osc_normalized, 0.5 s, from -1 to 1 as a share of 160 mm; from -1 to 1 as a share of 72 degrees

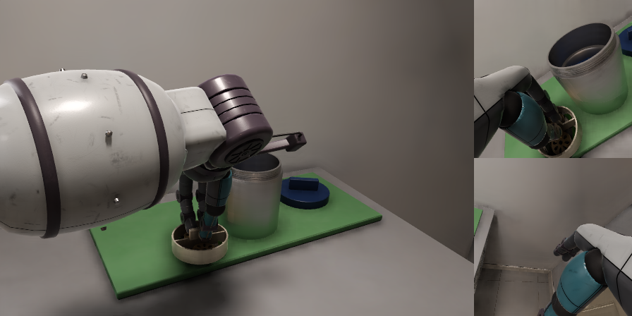R 645 -254 329, 0 0 -100, 100 0 0, 119, tips 21 -14 152, 30 130 154, 6 130 155. L 666 368 57, 4 1 -100, -91 -41 -4, 2, tips 21 -45 153, 29 -66 155, 6 -68 154. Base. Camera 79 342 423, 92 -4 -39, -2 -100 5

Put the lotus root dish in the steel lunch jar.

[0.000, 0.000, 0.000, 0.000, 0.000, 0.000, -1.00, 0.000, 0.000, 0.000, 0.000, 0.000, 0.000, 0.000, 0.000, 0.000, 0.001, -0.007, 0.458, 0.000, -0.001, -0.096, 1.00, 0.000, 0.000, 0.000, 0.000, 0.000, 0.000, 0.000, 0.000, 0.000, 0.000, 0.000, 0.000]
